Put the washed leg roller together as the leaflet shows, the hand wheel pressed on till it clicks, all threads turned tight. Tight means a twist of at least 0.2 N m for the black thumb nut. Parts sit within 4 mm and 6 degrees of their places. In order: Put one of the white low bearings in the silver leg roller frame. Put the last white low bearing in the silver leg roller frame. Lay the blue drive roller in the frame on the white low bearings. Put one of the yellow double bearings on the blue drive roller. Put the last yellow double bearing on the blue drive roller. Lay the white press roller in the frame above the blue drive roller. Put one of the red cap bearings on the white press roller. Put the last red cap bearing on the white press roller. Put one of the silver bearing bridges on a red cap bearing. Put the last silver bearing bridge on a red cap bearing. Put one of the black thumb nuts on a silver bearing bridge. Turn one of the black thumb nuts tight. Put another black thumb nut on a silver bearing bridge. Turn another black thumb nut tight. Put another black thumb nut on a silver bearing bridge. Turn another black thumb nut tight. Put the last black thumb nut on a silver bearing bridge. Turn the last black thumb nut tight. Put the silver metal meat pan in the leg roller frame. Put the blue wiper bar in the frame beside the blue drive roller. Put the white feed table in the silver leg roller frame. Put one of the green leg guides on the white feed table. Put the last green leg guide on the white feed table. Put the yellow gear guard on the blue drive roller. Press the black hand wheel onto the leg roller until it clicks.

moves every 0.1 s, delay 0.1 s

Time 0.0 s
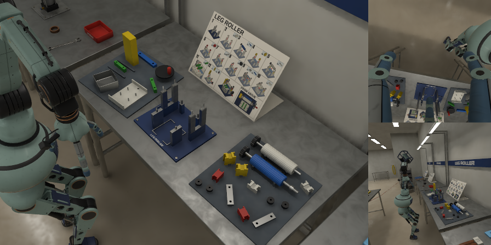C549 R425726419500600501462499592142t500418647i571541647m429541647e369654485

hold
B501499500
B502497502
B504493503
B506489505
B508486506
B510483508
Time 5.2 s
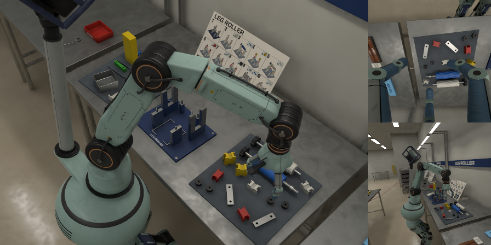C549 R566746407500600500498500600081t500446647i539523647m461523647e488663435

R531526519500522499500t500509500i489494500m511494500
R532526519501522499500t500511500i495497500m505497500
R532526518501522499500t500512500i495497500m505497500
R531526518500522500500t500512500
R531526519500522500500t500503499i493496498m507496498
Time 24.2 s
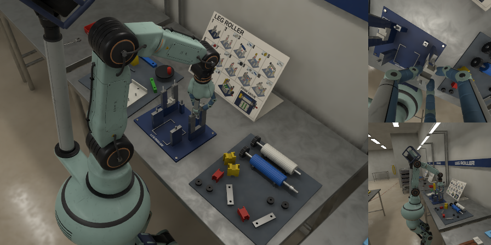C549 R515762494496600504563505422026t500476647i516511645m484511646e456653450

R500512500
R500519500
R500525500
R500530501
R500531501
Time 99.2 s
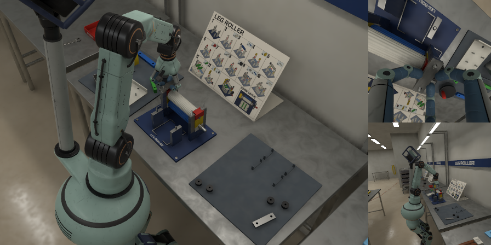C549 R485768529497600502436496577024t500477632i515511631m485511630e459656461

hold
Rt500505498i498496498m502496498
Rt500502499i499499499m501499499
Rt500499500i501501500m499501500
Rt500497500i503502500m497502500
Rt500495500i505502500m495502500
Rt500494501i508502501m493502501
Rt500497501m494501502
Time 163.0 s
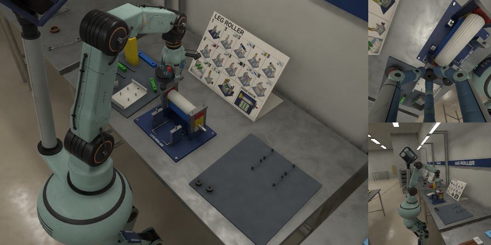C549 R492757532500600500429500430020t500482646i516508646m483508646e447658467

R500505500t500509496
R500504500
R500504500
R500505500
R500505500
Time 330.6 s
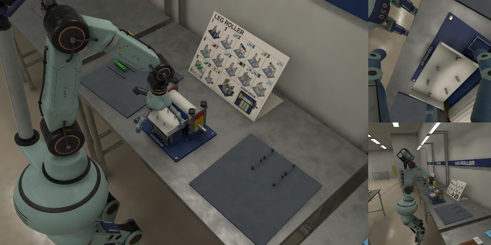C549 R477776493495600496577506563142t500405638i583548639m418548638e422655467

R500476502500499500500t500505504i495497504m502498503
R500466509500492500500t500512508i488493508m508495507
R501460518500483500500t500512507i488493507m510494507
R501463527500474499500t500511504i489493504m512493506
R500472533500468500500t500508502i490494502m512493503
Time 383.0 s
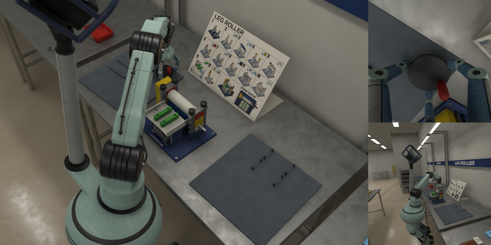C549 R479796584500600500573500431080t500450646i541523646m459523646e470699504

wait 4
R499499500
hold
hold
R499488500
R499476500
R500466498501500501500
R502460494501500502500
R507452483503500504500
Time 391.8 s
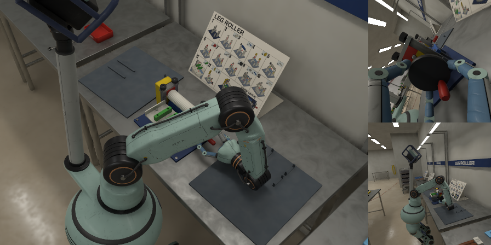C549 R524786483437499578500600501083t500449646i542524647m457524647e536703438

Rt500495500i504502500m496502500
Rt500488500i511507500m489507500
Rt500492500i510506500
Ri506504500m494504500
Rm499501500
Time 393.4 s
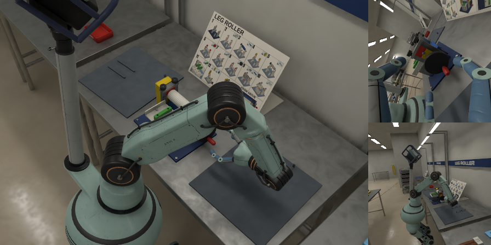C549 R537770467440525576516597480107t500439646i553531647m447531647e524684428

R508465491488499490500
R506473493491499492500
R504481495493500494500
R502491497
R501498499
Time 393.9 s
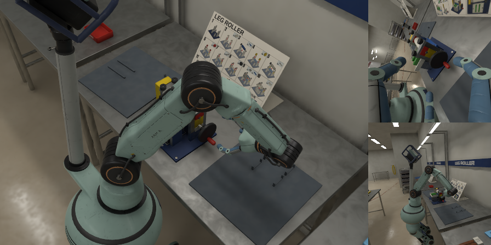C549 R540758463444545570529589465107t500439646i553531647m447531647e511671428

R501500500
hold
hold
hold
hold
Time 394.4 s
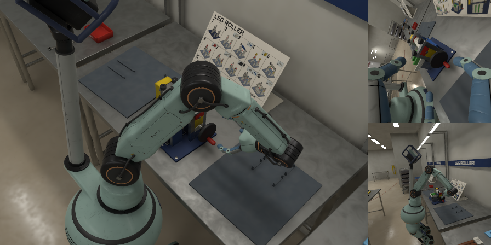C549 R540758463444545570528590466107t500439646i553531647m447531647e511672428

hold
hold
hold
hold
hold
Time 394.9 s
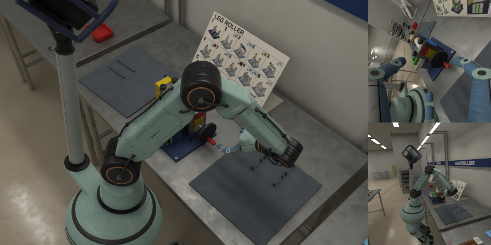C549 R540758463444545570528590466107t500439646i553531647m447531647e511672428

done
